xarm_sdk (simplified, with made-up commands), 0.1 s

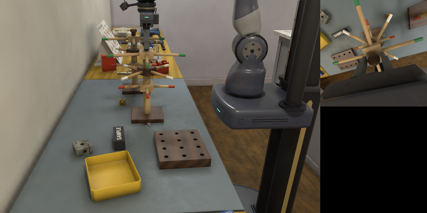R 435 -69 1104, 0 -1 -100, 0 -100 1, 39. Base. Camera 462 1009 1323, -7 -91 -40, -100 7 1
arm.set_servo_cartesian([434.7, -68.9, 1104.0, 179.6, -0.3, -0.2])
arm.set_gripper_position(303)
base.move(0.0, 0.0, 0.0)

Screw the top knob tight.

arm.set_servo_cartesian([434.6, -69.4, 1103.7, 179.6, -0.2, 16.0])
base.move(-0.2, -0.1, 0.0)
